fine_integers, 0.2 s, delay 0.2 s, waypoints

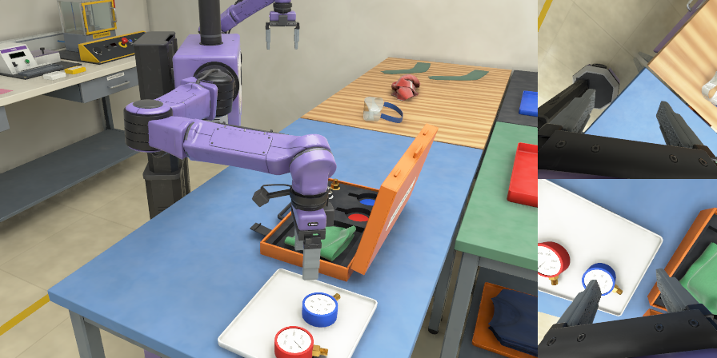R 268 -656 94, 0 1 -100, -7 100 1, 85. L 279 420 292, 0 0 -100, 100 0 0, 94. Base. Camera 175 -1412 643, 3 89 -45, 100 -3 0
26847,-65603,9371,1095,-31386,-103,8451,27888,42018,29152,22164,22211,-39,9400,0,0,0

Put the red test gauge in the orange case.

24202,-77880,9383,-10833,-29442,-39,8450,27910,42033,29135,22173,22220,-39,9400,1,2,-6
